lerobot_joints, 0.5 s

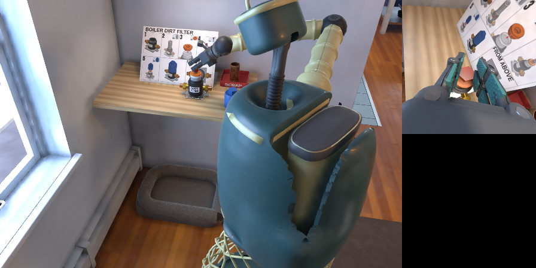R joints 135 68 44 125 56 49 66, 754 -350 176, 76 6 -65, 8 -100 1, 29. Torso joints 609. Base. Camera -448 789 987, 57 -56 -60, -70 -71 0
{"j1.pos": 135.4, "j2.pos": 68.2, "j3.pos": 43.7, "j4.pos": 124.8, "j5.pos": 55.7, "j6.pos": 48.9, "j7.pos": 65.8, "grip.pos": 26, "t1.pos": 608.5, "forward.pos": 0.0, "left.pos": 0.0, "turn_left.pos": 0.0}

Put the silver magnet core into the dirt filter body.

{"j1.pos": 134.3, "j2.pos": 68.2, "j3.pos": 43.4, "j4.pos": 124.8, "j5.pos": 53.9, "j6.pos": 48.3, "j7.pos": 66.9, "grip.pos": 47, "t1.pos": 608.6, "forward.pos": 0.0, "left.pos": 0.0, "turn_left.pos": 0.0}
